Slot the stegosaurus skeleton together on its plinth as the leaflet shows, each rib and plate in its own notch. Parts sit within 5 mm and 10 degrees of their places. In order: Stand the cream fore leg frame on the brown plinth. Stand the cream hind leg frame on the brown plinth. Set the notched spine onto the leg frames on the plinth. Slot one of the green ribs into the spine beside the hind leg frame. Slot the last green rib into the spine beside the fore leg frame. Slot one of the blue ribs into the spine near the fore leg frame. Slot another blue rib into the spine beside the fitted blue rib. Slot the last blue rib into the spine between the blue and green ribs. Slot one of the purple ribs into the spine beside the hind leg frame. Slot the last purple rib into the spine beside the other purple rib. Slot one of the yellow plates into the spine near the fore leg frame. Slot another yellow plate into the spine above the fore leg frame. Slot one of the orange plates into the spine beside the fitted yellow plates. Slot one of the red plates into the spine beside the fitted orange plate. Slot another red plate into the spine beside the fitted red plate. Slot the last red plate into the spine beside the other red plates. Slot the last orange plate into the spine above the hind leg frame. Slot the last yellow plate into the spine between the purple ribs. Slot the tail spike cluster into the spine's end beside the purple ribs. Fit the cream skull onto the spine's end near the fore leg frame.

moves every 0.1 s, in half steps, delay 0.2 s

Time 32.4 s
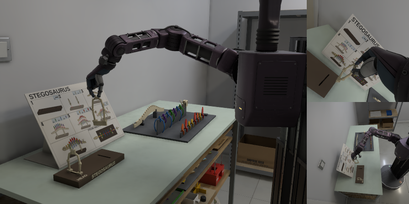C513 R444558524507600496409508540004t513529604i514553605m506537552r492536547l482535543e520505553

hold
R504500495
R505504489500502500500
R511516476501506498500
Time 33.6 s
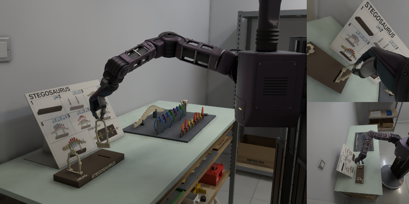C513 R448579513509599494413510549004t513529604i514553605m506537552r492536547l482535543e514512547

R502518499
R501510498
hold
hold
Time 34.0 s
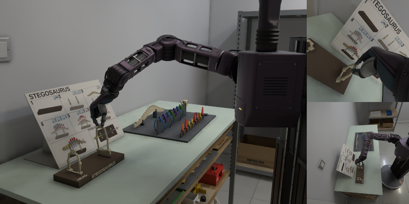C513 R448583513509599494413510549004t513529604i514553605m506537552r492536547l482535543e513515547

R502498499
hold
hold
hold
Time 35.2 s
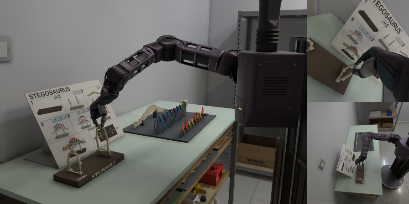C513 R448584513508599494413510549004t513529604i514553605m506537552r492536547l482535543e513515547

R501506496
R502506499
R502508499
R501498498
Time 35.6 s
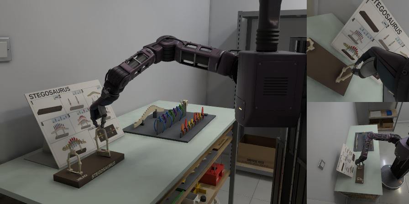C513 R448584513507600496413508548004t513529604i514553605m506537552r492536547l482535543e513515547

hold
R501498498
hold
hold
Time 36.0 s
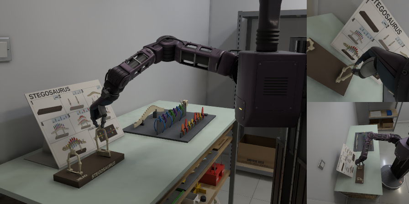C513 R448584513507600496413508548004t513528604i514552605m506537552r492536547l482535543e513515547

hold
R502496499
R502492499
R502490499
R501488498
R501490498
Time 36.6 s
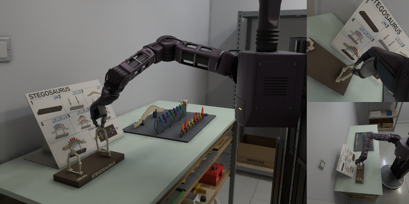C513 R448584513507600496413509548004t513528604i514552605m506537552r492536547l482535543e513515547

R501492498
hold
hold
hold
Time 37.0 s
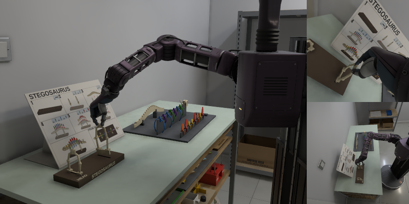C513 R448582513507600496413508548004t513528604i514552605m506537552r492536547l482535543e513514547

R502502499502500501500
R502506499
R502510499502502501500
R501510498
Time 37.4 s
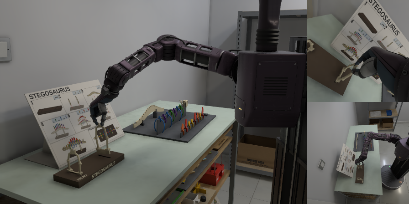C513 R448582513507600496413508549004t513528604i514552605m506537552r492536547l482535543e513514547

R501510498
R502508499501500498500
R502506499
R502504499
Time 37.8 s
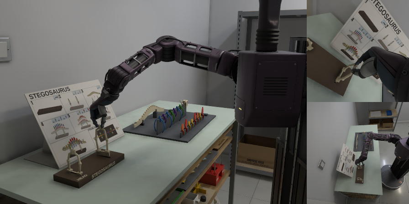C513 R448585513507600497413508549004t513528604i514552605m506537552r492536547l482535543e512515547

R503504497
R506506495
R508506494
R508504494
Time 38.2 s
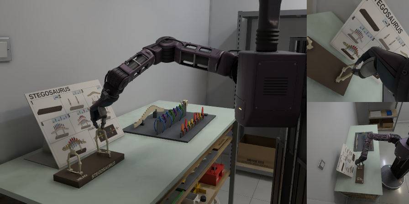C513 R448586513508600497413508549004t513528604i514552605m506537552r492536547l482535543e512516547

R508504494
R508504494
R510504495
R510504495
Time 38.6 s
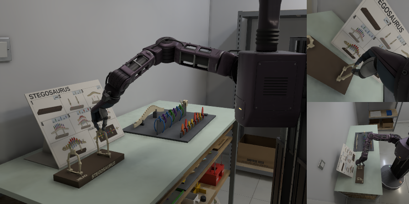C513 R449587512508600497413508549004t513528604i514552605m506537552r492536547l482535543e512517547

R507504496
R505504497
R503502497t502509497
hold
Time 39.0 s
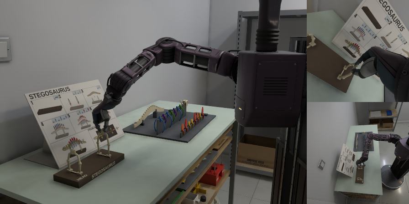C513 R451588512508600497413508549004t513528604i514552605m506537552r492536547l482535543e512517547

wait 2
Rt500505499i500496499
Rt500499500i500501500
Rt500498500i500503500
Rt500496500i500505500
R501500498t500493500i500506500m500499503r500499502l500500501
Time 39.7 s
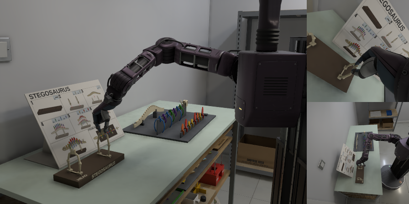C513 R451588511508600497413508549005t513527605i513552605m506537552r492536547l482535543e512517547

Rm500499506r500499503l500499503
Rt499496500i499502500m500499507r500497504l501498504
Rr500499505l501499504
R502496499m499500504l500500503
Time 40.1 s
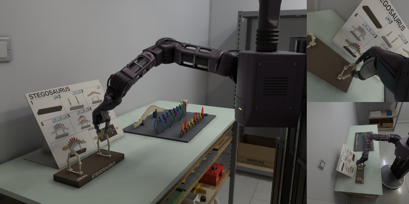C513 R451589511508600497413509549014t513521605i513558605m506536555r492535548l482535544e512517547

R502494499r500500503l500500503
R502482499
R502464499m500501501r500500502
R502450499m500501501l500500501e508468500
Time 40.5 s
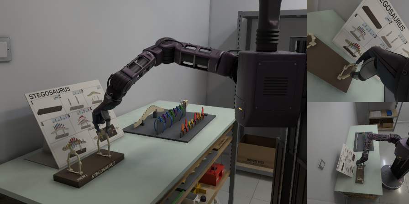C513 R451588512508600497413508549015t513519605i513559605m505536561r492534554l482533549e512516547

R503448497
R501458496m500500501
R501474496
R501488498
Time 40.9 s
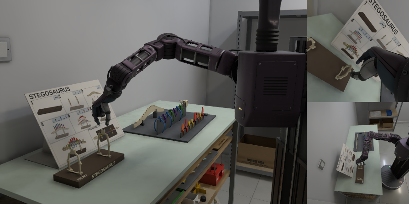C513 R451580512508600497413508549016t513519605i513559605m505537562r492534555l482533550e514512547

hold
hold
hold
Rt500499500i500502501m500500501
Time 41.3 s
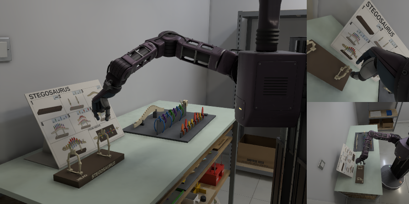C513 R451577511508600497413508549016t513519605i513559605m505536562r492534555l482533550e514510547

Rt500492501i500510502m500501511
Rt500481501i504520501m499514531
Rt500474500i504522500m498534540
Rt500477498i506518498m500551530
Ri505512498m501537513
Rm502523501
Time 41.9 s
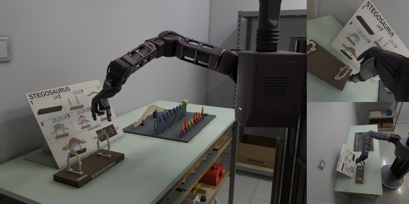C513 R451577511508600497413508549058t512498606i516581606m504556599r492534555l482533550e514510547

Rm501509499
hold
Rm500502500
R502498499t500512501i500493500m500492500
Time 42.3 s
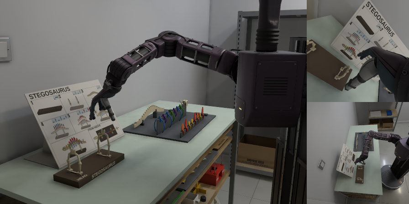C513 R451577511508600497413508549081t512490603i520588605m505587605r492534555l482533550e514510547

R503498503t500517501i500488500m500487500
R507498512i500488500m500487500
R515500534t500513500i500489500m500487500
R524500559501500502500t500514500i500487500m500488500
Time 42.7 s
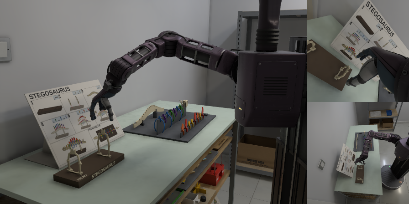C513 R451577512508600497413508549061t513504604i520577605m505578605r492534555l482533550e515510548

R532502587t500514500i500487500m500488500
R537502603501500502500t500512500i500488500m500488500e559504581
R541504613t500505500m500489500e567506581
R541504611499498502500i500498500m500499500e575522583
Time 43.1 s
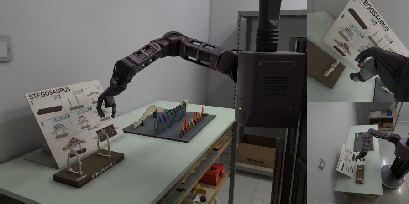C513 R455577525507600497413507549035t512517604i520564605m505565605r492534555l482533550e520511557

R543504613501498502500t500502500i500496500m500496500e580534581
R541504613i500498500m500499500
R541504611502498501500t501507498i499495499m500495499r500500498l500500498
R541504611502498501500t500502500i500499500m500499500r500499500l501500500e582540554
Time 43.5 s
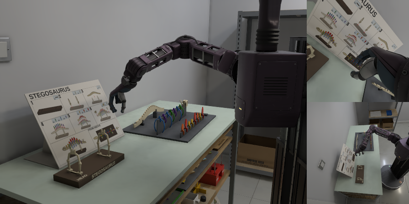C513 R463578548505600497413506548024t512521604i520558605m505559605r492534555l482533550e534515573

R541504613t500505499i500497499m500498499r500500499l500500499
R540506615501500502500t500499500i501500500m500500501r500500501l500500501
R541506613t500504499i500497499m500497499r500501499l500500499
R541506613501500502500t500497501i500501501m500500501r500500501l500500501
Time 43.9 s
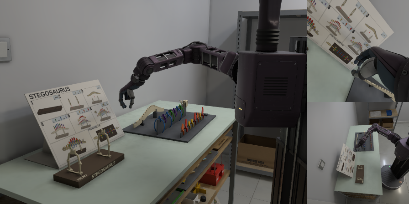C513 R472580573504600498412505547016t513526604i520554605m505556605r492534554l482533549e554523586

R541506613501498502500
R541506613
R539508612
R539508612503500503500
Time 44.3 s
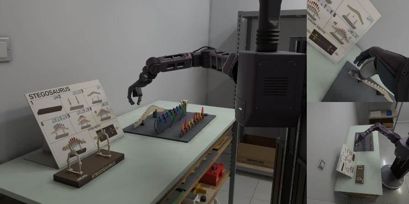C513 R479581593503600498412503547019t513524604i520555606m505555605r492534555l482533550e564527589

R539510612
R541510613
R539512612501498502500
R538516608
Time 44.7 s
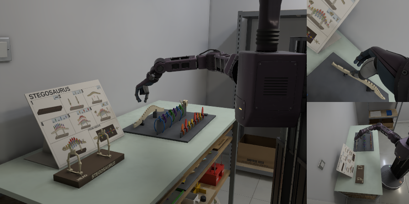C513 R486583616501600499411502546019t513523604i520555606m505555606r492534555l482533550e572531591

R533520596
R529522582
R520524556504500501500
R512526535
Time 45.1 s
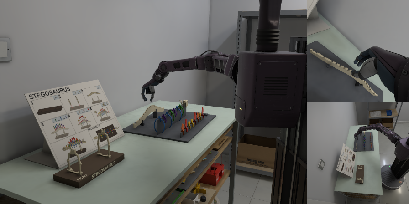C513 R493587637500600499411501546019t513523604i520555606m505555606r492534555l482533550e570532591

R506526514
R501520502
R501512496
hold
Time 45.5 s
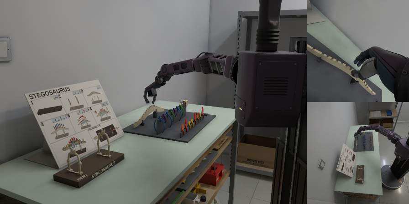C513 R496592644500600500411500546019t513523604i520555606m505555606r492534555l482533550e564534589

hold
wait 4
R500498494
hold
hold
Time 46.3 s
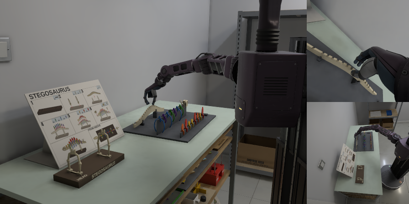C513 R496593644500600500411500546019t513523604i520555606m505555606r492534555l482533550e564534589

hold
R501504498
R501510498
R501520496500498500500
R499528496
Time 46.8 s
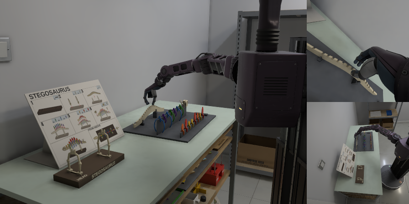C513 R495594644500600500411500546019t513523604i520555606m505555606r492534555l482533550e564534589

R499530496
R501524498
R501514496
R501506496
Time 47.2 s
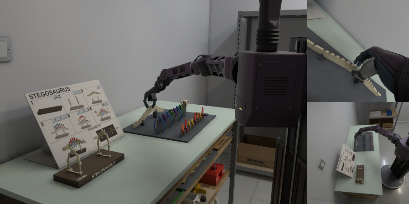C513 R495599644500600500411500545019t513523604i520555606m505555606r492534555l482533550e561537589

hold
hold
hold
Rt500505500i500494500m500494500
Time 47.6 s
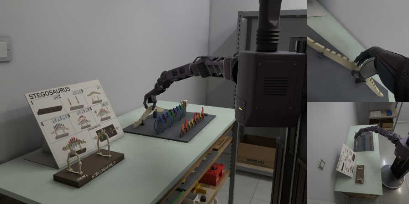C513 R495601644500600500411500545019t513523604i520555606m505555606r492534555l482533550e561537589

hold
Rt500505500i500494500m500494500
Rt500505500i500493500m500494500
Rt500504500i500494500m500494500
Rt500505500i500493499m500494499
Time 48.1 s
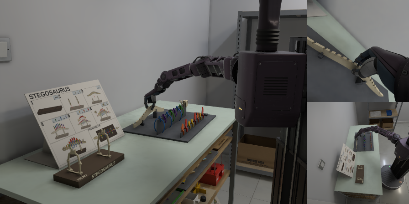C513 R495601644500600500411500545009t513528605i520549606m505549606r492534555l482533550e561537589

Rt500503499i499497499m500498499
Rt501510496i499495498m500496497r500500499l500500499
Rt502517493i498493497m499494496r500500497l501500498
Rt502519492i498491496m499492496
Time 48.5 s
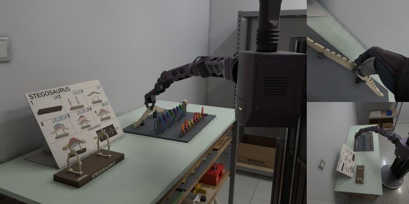C513 R495601644500600500411500545003t513529605i520545606m505545606r492534555l482533550e561537589

Ri497490496l501500498
Rt502517493r500500498l500500498
Rm500492496r500500498l500500498
Rr500500498l500500498
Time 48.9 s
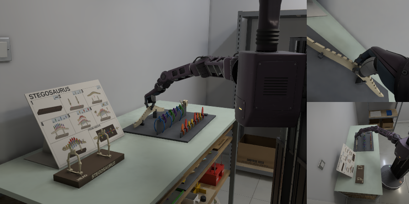C513 R495601644500600500411500545001t513532604i520545606m505545605r492534552l482533547e561537589

hold
R501496496r500500498l500500498
R501492496
R501486496
R502466494r500501498l500501499
R500446487
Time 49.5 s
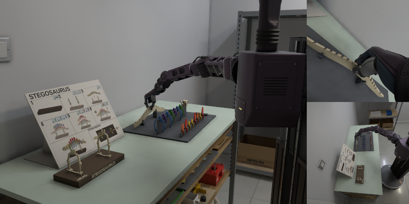C513 R495601644500600500411500545001t513532604i519545606m506545605r492534549l482533545e561537589

R490434464
R480436435
R471444410r499501499l500501499
R464452397
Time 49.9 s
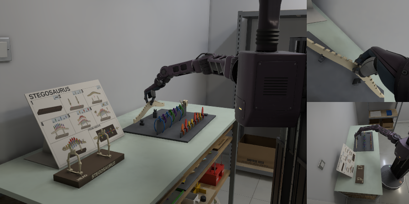C513 R494592641500600500411500545001t513532604i519545606m506545605r492534548l482534544e566534590

R462460390
R460464390500502500500
R461468388e490486499
R460470385
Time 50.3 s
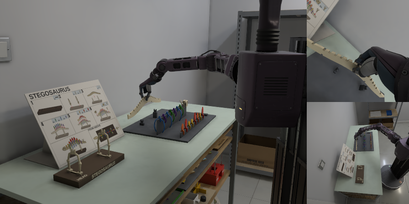C513 R487582620500600501411499545001t513532604i519545606m506545605r491535547l482535543e572532591

R462472386
R461476388
R460476390499500502500
R462476386e450466485
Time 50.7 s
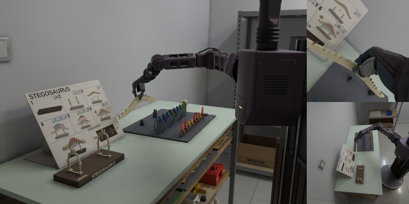C513 R480577601500600501411499546001t513532604i519545606m506545605r491535547l482535543e569529590

R462476386
R461474388
R462480386
R460482385
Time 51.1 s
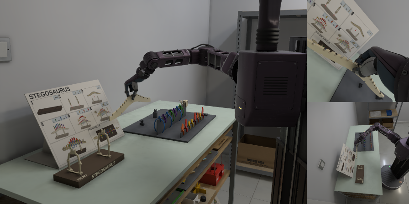C513 R472572577499600501411498546001t513532604i519545606m506545605r491535547l482535543e556522587

R461484388e427468459
R460484385e423464449
R462484386499502502500
R462484386
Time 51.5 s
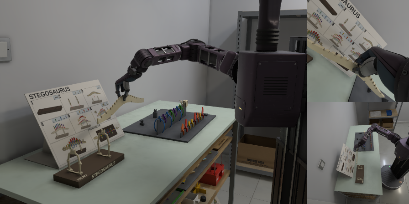C513 R464568555499600501411499546001t513532604i519545606m506545605r491535547l482535543e541516578

R462488386e427464425
R462492386e429464418
R460492383e434462409
R462496384e439472404
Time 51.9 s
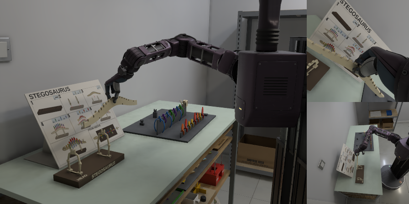C513 R456566533498600501412498547001t513532604i519545606m506545605r491535547l482535543e526510564

R461504388e442486401
R464514391e448504405
R470530407499500502500
R478542428
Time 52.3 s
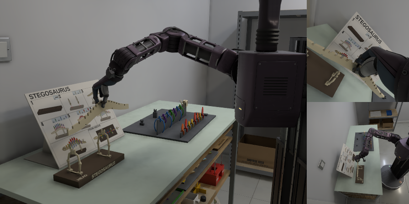C513 R448566511498600501412498547001t513532604i519545606m506545605r491535547l482535543e514507545

R488546459
R496542480
R500532494
R502522499
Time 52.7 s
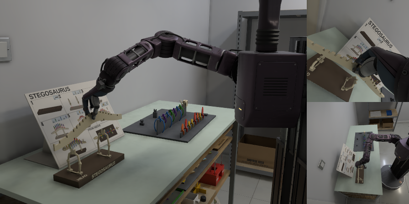C513 R443575498498600501412498547001t513532604i519545606m506545605r491535547l482535543e509512536

R502512499
hold
hold
hold
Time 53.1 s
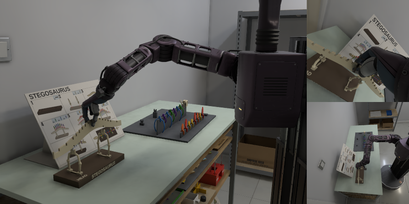C513 R443579498498600500412498547001t513532604i519545606m506545605r491535547l482535543e508514536

hold
hold
R502500499
R502500501
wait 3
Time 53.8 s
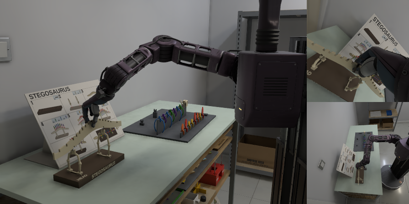C513 R443579498498600500412498547001t513532604i519545606m506545605r491535547l482535543e508515536

R503500497501500502500
R503502497503502509500
R503506497503502511500
R503508497501500509500
R503508497
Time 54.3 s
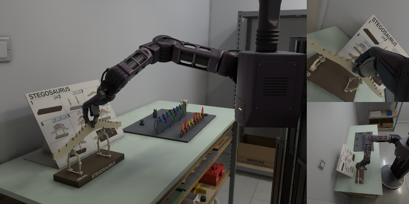C513 R443580498493600502412493548001t513532604i519545606m506545605r491535547l482535543e508515536

R502508499
R502508499
R502508499e498496493
R503506497e498498493
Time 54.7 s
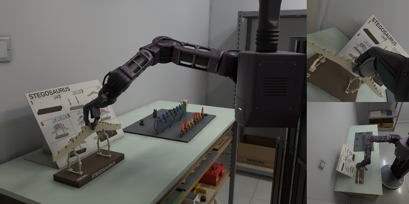C513 R443582498492600502412492547001t513532604i519545606m506545605r491535547l482535543e508516536

R501506496
R501506496
R501506498
hold
